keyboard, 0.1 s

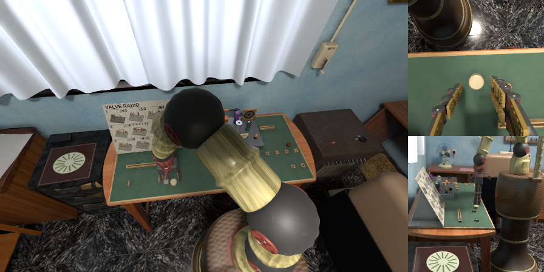R -159 887 355, 1 100 0, -99 1 -12, 58. Base. Camera 959, 0 82 58, 100 0 0

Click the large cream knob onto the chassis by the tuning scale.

> f1
